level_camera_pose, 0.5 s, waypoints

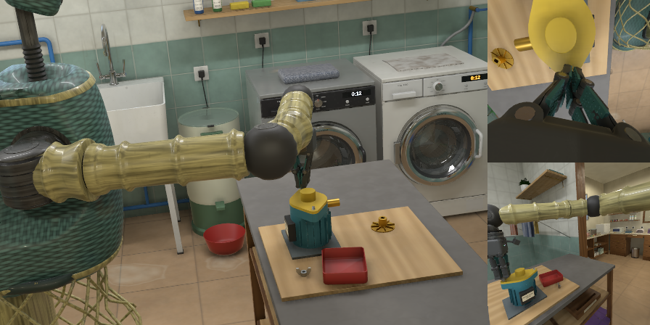R 96 758 1798, 0 100 0, -95 0 32, 3. Camera 934, -3 36 93, 100 9 0
R524690699500600500405500532003

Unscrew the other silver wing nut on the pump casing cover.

R524686700500600500425500566035
